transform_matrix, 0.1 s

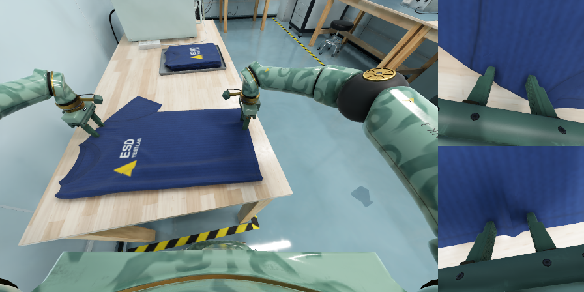R 616 -109 15, 0 1 -100, 100 8 0, 47. L 578 513 14, 0 0 -100, -100 -9 0, 47. Base. Head 0 56. Camera 169 0 484, 57 0 -82, 0 -100 0
right matrix: -0.082 0.997 0.001 0.616 0.997 0.082 0.009 -0.109 0.009 0.001 -1.000 0.015; gripper: 0.047
left matrix: 0.088 -0.996 -0.002 0.578 -0.996 -0.088 -0.004 0.513 0.004 0.002 -1.000 0.014; gripper: 0.047
base: 0.000 0.000 0.000
head: 0.001 0.969

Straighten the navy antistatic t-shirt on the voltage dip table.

right matrix: -0.083 0.997 -0.004 0.617 0.997 0.083 0.008 -0.108 0.009 -0.003 -1.000 0.011; gripper: 0.045
left matrix: 0.086 -0.996 -0.003 0.578 -0.996 -0.086 -0.003 0.513 0.002 0.003 -1.000 0.011; gripper: 0.046
